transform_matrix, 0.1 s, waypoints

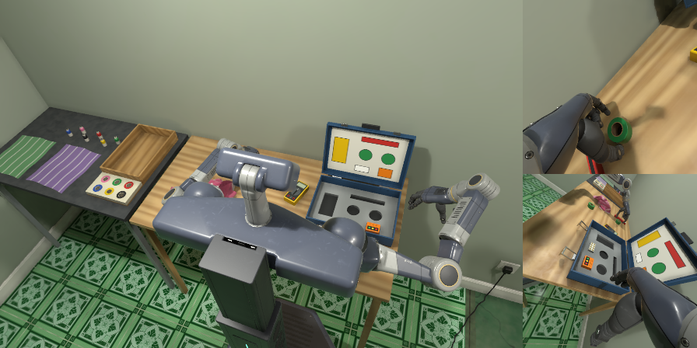R 450 -448 154, 0 0 -100, 28 96 0, 96, tips 15 -12 123, 21 106 124, 4 106 125, -13 107 122, -28 104 102. L 578 303 43, 0 0 -100, -96 27 0, 42, tips 15 -8 124, 15 -86 125, 6 -44 74, -10 -40 66, -21 -39 60. Base. Camera -428 -274 1250, 59 32 -74, 37 -92 -10
right matrix: -0.961 0.277 0.002 0.450 0.277 0.961 -0.002 -0.448 -0.003 -0.002 -1.000 0.154; gripper: 0.096; thumb: 0.015 -0.012 0.123; index: 0.021 0.106 0.124; middle: 0.004 0.106 0.125; ring: -0.013 0.107 0.122; little: -0.028 0.104 0.102
left matrix: -0.266 -0.964 0.000 0.578 -0.964 0.266 -0.001 0.303 0.001 0.000 -1.000 0.043; gripper: 0.042; thumb: 0.015 -0.008 0.124; index: 0.015 -0.086 0.125; middle: 0.006 -0.044 0.074; ring: -0.010 -0.040 0.066; little: -0.021 -0.039 0.060
base: 0.000 0.000 0.000

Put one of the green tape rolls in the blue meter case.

right matrix: -0.961 0.277 0.002 0.450 0.277 0.961 -0.002 -0.448 -0.002 -0.001 -1.000 0.153
left matrix: -0.267 -0.964 -0.001 0.577 -0.964 0.267 -0.001 0.303 0.001 0.001 -1.000 0.027; gripper: 0.039; thumb: 0.015 -0.010 0.124; index: 0.015 -0.084 0.125; middle: 0.006 -0.043 0.074; ring: -0.010 -0.040 0.065; little: -0.021 -0.039 0.059
base: 0.000 0.000 -0.001
